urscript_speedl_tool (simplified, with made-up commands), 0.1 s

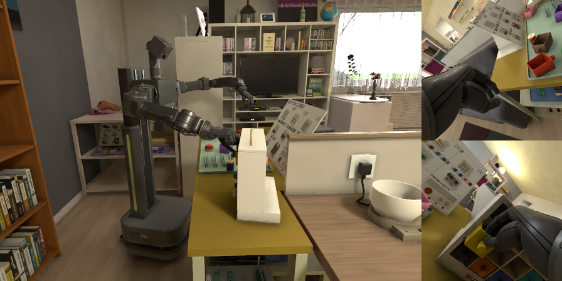R 83 274 835, 49 87 -10, 86 -50 -11, 1, tips 12 33 104, 20 47 105, 5 46 106, -9 36 47, -18 35 43. L 247 248 1681, 8 99 -11, -58 14 80, 6, tips 12 -31 104, 20 -48 105, 5 -49 105, -8 -34 55, -18 -33 50. Base. Camera 1200, -1 27 96, 100 2 0

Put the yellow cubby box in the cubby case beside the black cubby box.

right: speedl(in_tool([0.004, 0.006, -0.021, -0.36, -0.04, 0.04]), a=5)
right: rq_move(247)
right: set_thumb([0.000, -0.018, 0.002])
right: set_index([-0.005, 0.019, 0.001])
right: set_middle([0.001, 0.013, -0.004])
right: set_ring([0.000, 0.000, 0.000])
right: set_little([0.000, 0.000, 0.000])
left: speedl(in_tool([0.000, 0.000, 0.000, 0.00, 0.00, 0.00]), a=5)
left: rq_move(239)
left: set_thumb([0.000, 0.000, 0.000])
left: set_index([0.000, 0.000, 0.000])
left: set_middle([0.000, 0.000, 0.000])
left: set_ring([0.000, 0.000, 0.000])
left: set_little([0.000, 0.000, 0.000])
set_base([0.000, 0.000, 0.00])
